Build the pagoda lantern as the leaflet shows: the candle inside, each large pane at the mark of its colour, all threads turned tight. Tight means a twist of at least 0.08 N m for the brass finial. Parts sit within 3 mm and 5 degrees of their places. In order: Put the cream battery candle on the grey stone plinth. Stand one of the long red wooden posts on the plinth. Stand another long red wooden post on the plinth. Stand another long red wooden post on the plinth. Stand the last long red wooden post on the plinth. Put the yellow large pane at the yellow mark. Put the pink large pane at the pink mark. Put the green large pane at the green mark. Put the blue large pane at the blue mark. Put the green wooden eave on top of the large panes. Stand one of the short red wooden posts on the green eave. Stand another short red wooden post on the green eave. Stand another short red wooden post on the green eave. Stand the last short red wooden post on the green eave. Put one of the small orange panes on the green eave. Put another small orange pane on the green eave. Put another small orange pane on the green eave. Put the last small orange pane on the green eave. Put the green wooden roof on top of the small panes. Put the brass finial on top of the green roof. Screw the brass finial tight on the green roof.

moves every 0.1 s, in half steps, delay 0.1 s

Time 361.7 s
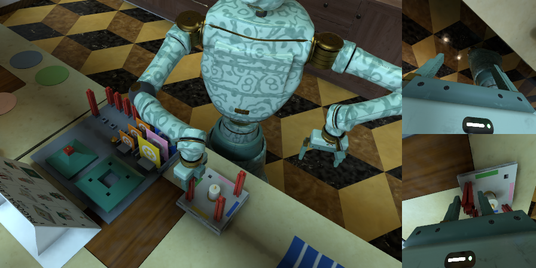C547 R504717396499600500561500580040e461672454 L614716419499600500403499524110e682652444

R498406503
R493400507
R480402522
R465410537501500498500
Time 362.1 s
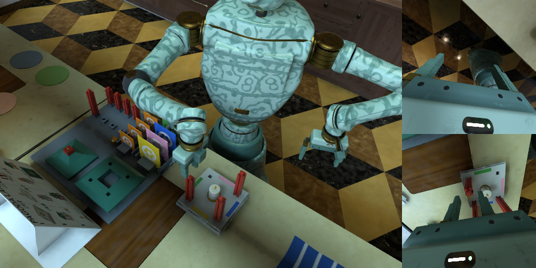C547 R502697398499600500561501580040e457658453 L614716419499600500403499524110e682652444

R448428554e445456537
R438446564e434466554
R431464571e432474563
R427474574e433482573
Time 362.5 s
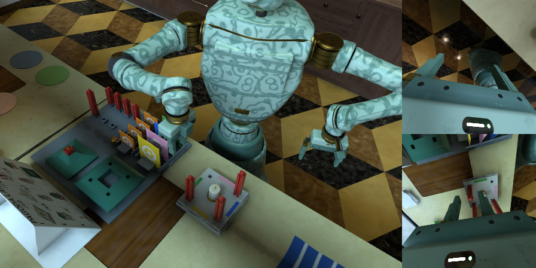C547 R492685408500600499561501579040e447651460 L614716419499600500403499524110e682652444

R425484577
R425492577
R425498577
R425502577
